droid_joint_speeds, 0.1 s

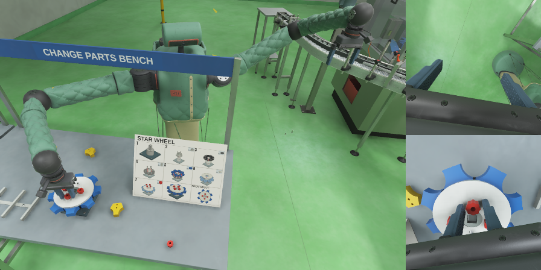R joints 93 71 -90 99 -88 93 30, 746 -534 114, 0 0 -100, -3 -100 0, 33. L joints 35 119 -10 97 119 -112 2, 418 738 514, 0 0 -100, 0 -100 0, 110. Torso joints 578. Base. Camera 1390 -73 970, -74 12 -66, 14 99 3

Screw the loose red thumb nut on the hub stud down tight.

[-0.08, 0.00, 0.09, 0.00, -0.02, 0.03, -1.95, 0.70, 0.00, 0.00, 0.00, 0.00, 0.00, 0.00, 0.00, 0.00, -0.001, 0.000, 0.000, 0.00]
